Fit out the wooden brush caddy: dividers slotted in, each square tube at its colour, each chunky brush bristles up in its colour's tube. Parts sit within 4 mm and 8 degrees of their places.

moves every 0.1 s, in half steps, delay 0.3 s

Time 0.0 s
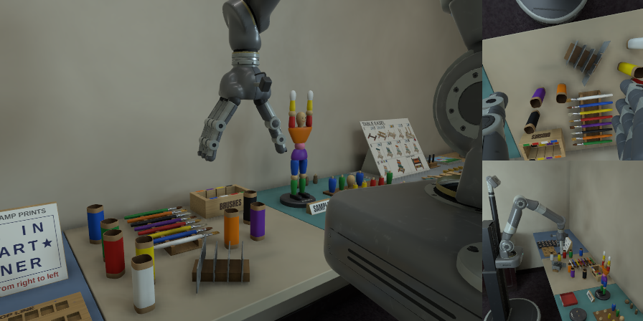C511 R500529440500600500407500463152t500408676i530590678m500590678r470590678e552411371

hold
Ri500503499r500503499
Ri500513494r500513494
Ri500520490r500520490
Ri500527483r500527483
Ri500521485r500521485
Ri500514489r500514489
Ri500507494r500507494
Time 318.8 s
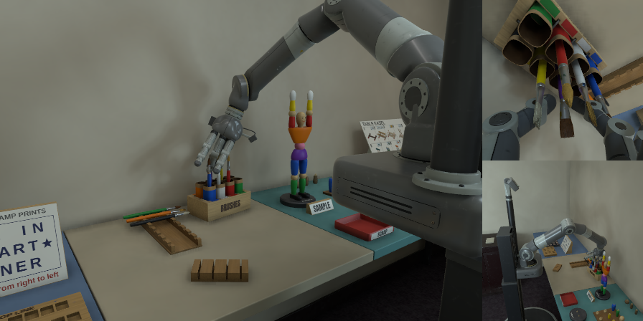C511 R474559528460591492494489401018t500479676i530624657m500520679r470621660e566445477

hold
hold
hold
hold
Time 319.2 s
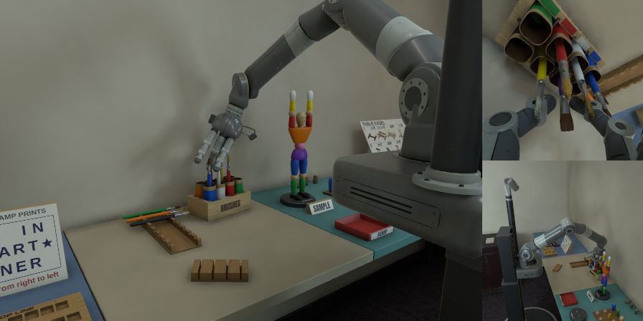C511 R474557528460591492494489401018t500479676i530624657m500520679r470625657e566444476

hold
R500492500t500496500m500503500
R500482500
R500466500
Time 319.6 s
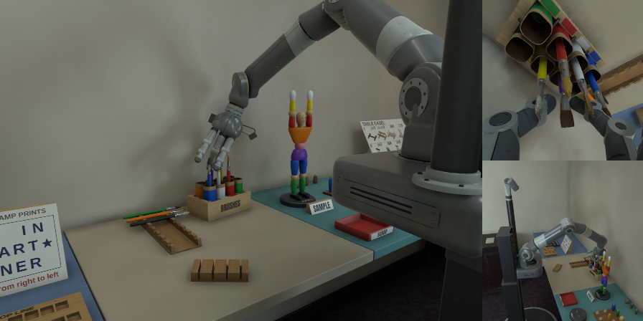C511 R474557528460591492494489401018t500479676i530624657m500520679r470625657e566444476

R500452500
R500448500m500501499
R499456498
R500474500
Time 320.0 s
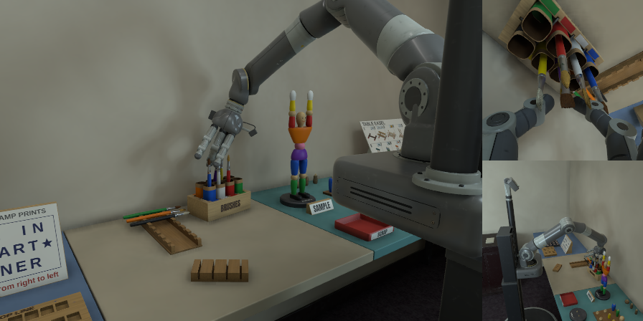C511 R474553528460591492494489401024t500475676i530624657m500523679r470625657e567443475

hold
hold
hold
R499494498500510496500t500501499
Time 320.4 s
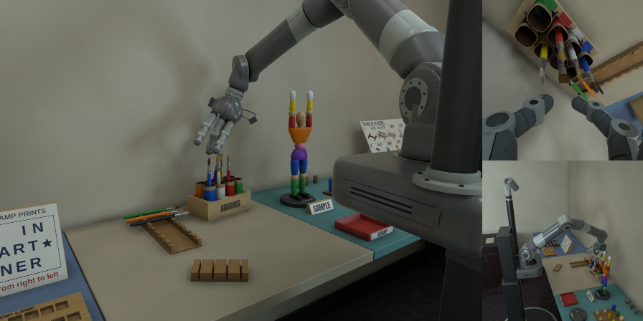C511 R474543528460591492494489401025t500475676i530624657m500523678r470625657e568439472

R501490497498520489500t500502499i500499501m500499500r500498502
R501488497497522488500t500501500i500501499m500498500r500500501
R502490499495524489500t500501500i500499501m500499500r500498502
R506490501495526489500t500501500i500497502
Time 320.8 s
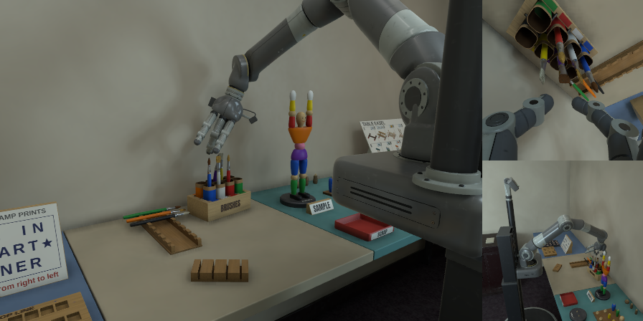C511 R475543528461592493491489401025t500475676i530624657m500524678r470625657e567438471

R506492498495524489500t500500501i500500499r500501499
R505494497494524490500t500500501m500499500
R506496498494526490500t500499500i500503498
R507496500494526490500t500500499i500501500
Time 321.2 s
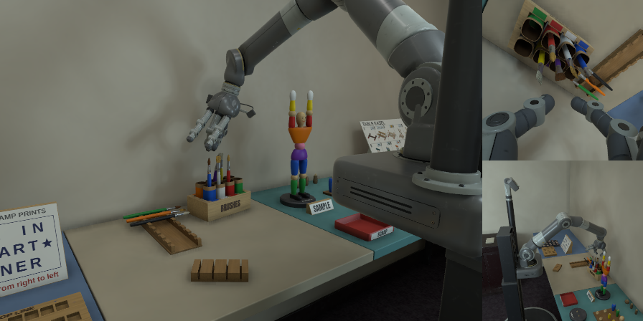C511 R475541528468595497471487405023t500476676i530623658m500522678r470622659e562435467

R506496498494524490500i500500501
R506498498492524491500
R506498498490524492500e479502492
R508500497490524492500i500501499
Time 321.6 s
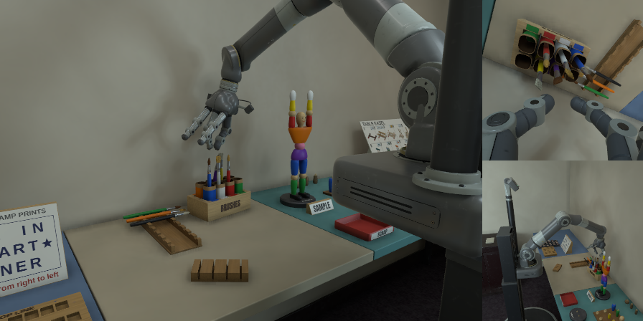C511 R477540527475597497452485413022t500476676i530625656m500522678r470623659e558434464

R506502498492524491500
R507504500493522493500
R509504499491522494500
R506504498490522495500
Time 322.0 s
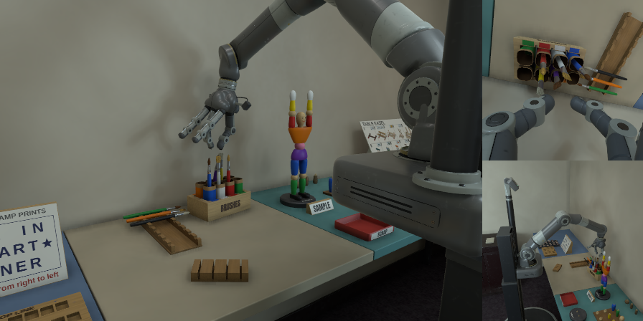C511 R478539527481598495436483425022t500476675i530623659m500521678r470623659e553435463

R504508500491520496500
R504510500492518495500
R503508501492516495500
R500504500494510499500
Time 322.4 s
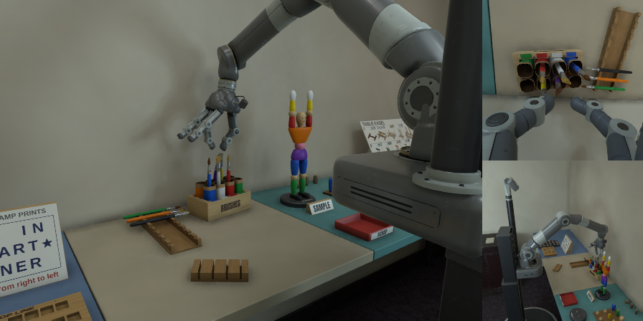C511 R480540526484598491423482439022t500476675i530623659m500521678r470623659e551436463

hold
R503500501
R502500499
R500502500
